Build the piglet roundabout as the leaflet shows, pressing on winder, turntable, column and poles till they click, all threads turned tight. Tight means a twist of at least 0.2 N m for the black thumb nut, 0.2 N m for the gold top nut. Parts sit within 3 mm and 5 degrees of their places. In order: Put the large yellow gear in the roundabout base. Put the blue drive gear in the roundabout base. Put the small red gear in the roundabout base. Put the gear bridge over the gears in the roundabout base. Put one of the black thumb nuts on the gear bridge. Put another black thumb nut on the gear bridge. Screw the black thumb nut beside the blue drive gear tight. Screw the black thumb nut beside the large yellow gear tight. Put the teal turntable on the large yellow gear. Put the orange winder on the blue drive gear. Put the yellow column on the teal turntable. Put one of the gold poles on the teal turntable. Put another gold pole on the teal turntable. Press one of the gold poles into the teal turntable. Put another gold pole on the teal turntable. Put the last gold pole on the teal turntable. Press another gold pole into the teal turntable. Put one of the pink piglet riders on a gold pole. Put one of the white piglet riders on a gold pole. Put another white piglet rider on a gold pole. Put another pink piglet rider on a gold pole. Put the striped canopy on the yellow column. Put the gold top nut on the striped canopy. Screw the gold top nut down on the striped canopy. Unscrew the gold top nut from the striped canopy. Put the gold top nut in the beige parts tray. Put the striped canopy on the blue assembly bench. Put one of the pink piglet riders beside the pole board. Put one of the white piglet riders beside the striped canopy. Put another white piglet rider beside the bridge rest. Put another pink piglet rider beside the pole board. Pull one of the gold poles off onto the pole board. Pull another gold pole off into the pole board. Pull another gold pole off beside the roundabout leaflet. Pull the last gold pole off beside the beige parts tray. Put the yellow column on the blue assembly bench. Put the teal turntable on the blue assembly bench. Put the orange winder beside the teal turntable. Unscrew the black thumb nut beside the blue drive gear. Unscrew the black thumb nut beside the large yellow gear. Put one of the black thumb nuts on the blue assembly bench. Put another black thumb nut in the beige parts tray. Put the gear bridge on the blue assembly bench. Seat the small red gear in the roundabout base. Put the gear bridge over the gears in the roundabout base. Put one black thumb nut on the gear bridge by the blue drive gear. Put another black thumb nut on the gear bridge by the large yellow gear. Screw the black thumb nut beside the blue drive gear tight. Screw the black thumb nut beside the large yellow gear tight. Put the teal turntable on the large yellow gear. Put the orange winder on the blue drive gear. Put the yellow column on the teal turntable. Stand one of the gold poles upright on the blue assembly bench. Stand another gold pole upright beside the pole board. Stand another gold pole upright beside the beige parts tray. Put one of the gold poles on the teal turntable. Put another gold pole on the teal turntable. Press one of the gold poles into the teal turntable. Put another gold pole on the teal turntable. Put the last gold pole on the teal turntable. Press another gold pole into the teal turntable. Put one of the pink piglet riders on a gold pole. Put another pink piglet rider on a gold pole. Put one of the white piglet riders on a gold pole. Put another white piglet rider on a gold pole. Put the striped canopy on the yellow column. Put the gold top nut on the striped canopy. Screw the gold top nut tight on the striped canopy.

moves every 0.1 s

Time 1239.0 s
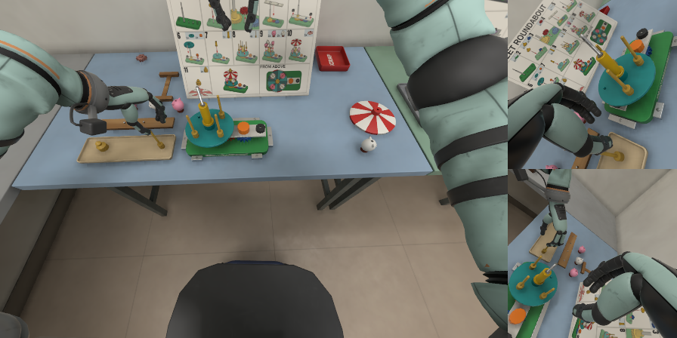C562 R492538340500600500404500529026t513520605i520559606m506559606e563536299 L440580321500600500450500413028t513481605i520440605m505440605e376565258 E501546

L477516513500503501500e501516492
L488512507500502501500e503512497
hold
L501500499
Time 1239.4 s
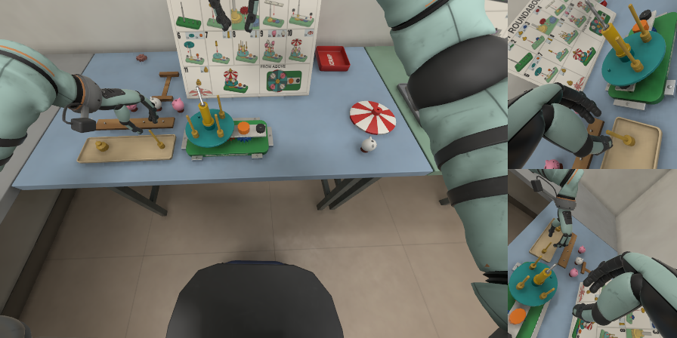C562 R492538340500600500404500529026t513520605i520559606m506559606e563536299 L433585325501600499447500415028t513481605i520440605m505440605e376570255 E501546

hold
hold
L500508499501499500500
L500518498
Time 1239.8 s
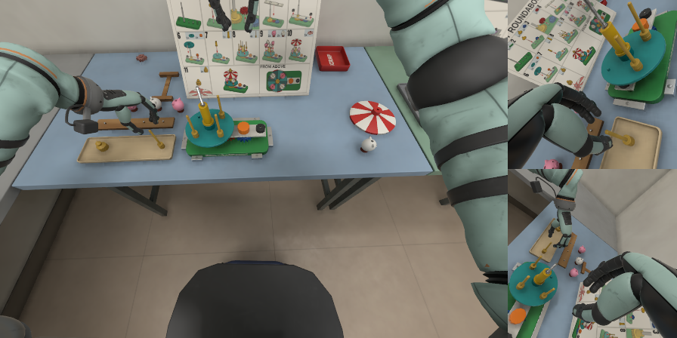C562 R492538340500600500404500529026t513520605i520559606m506559606e563536299 L433587325500600500448500415028t513481605i520440605m505440605e376571255 E501546

L500522498
L500523499500500501500
L501525499e508521495
L501524499
